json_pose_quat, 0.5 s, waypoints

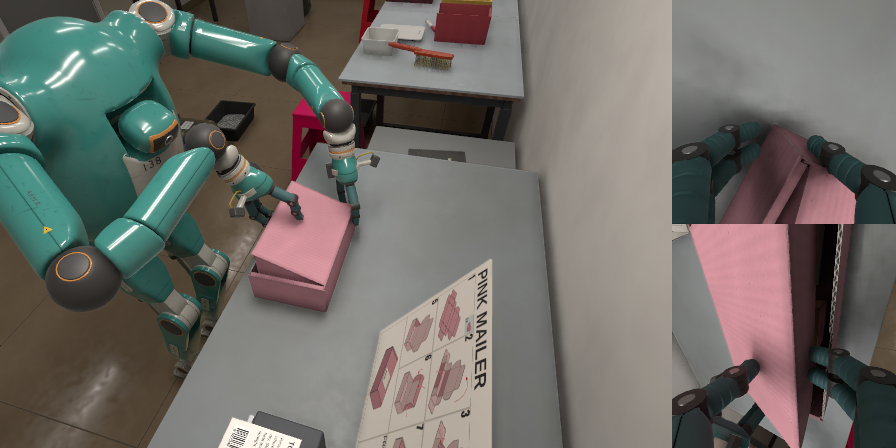R 463 -61 112, 47 19 -86, -88 3 -48, 45, tips 0 -32 146, 12 30 147, -12 30 147. L 583 50 49, 20 -25 -95, 44 -84 32, 44, tips 0 31 145, 12 -30 147, -12 -30 147. Base. Camera 762 -645 726, -22 68 -70, 96 27 -3
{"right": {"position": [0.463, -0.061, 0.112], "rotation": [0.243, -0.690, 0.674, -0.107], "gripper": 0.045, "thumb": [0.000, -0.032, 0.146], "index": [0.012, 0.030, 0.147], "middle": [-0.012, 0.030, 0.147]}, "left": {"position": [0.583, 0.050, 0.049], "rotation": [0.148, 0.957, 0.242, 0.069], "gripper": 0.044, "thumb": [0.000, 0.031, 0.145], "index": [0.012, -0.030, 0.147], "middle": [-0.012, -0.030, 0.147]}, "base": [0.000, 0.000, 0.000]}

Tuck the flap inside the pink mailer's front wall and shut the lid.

{"right": {"position": [0.445, -0.061, 0.110], "rotation": [0.136, -0.695, 0.706, 0.004], "gripper": 0.063, "thumb": [0.000, -0.042, 0.145], "index": [0.012, 0.038, 0.146], "middle": [-0.012, 0.040, 0.146]}, "left": {"position": [0.581, 0.050, 0.047], "rotation": [0.145, 0.958, 0.239, 0.070], "gripper": 0.040, "thumb": [0.000, 0.028, 0.145]}}
